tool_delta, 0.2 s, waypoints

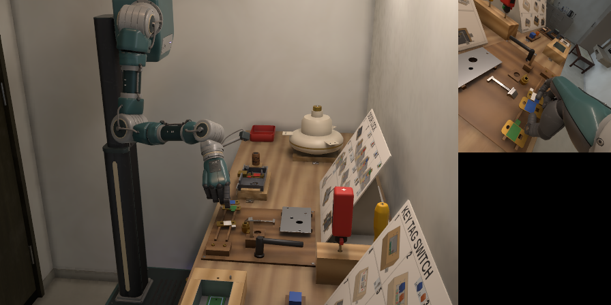R -15 649 1321, 18 98 -3, 3 -4 -100, 18, tips 17 24 106, 17 70 107, 6 45 65, -10 42 58, -21 41 53. Base. Camera 693, -1 35 94, 100 2 0

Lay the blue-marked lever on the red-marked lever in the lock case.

R521448492499500504485t501504498i501494499m500500499r500500500l500500500 B500500500
